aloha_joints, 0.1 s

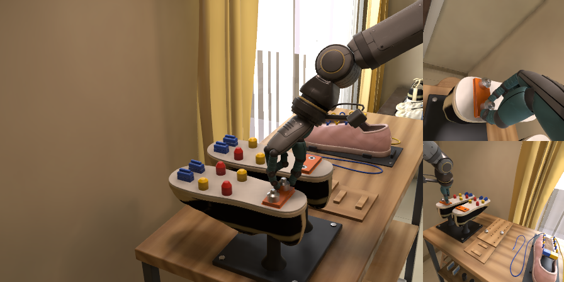R joints 7 14 24 108 29 32 -57, 479 184 180, -1 -1 -100, 63 78 -1, 7, tips 13 27 104, 13 55 105, 5 37 53. Torso joints 582. Base. Camera 169 875 612, 50 -76 -42, -85 -53 -6
[0.122, 0.250, 0.418, 1.884, 0.506, 0.558, -0.999, 0.09, 0.013, 0.027, 0.104, 0.013, 0.055, 0.105, 0.005, 0.037, 0.053, 0.582, 0.000, 0.000, 0.000]

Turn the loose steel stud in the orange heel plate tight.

[-0.265, 0.152, 0.112, 1.988, 0.048, 0.361, -0.104, 0.00, 0.016, 0.043, 0.098, 0.016, 0.037, 0.099, 0.005, 0.037, 0.053, 0.582, 0.000, 0.000, 0.000]
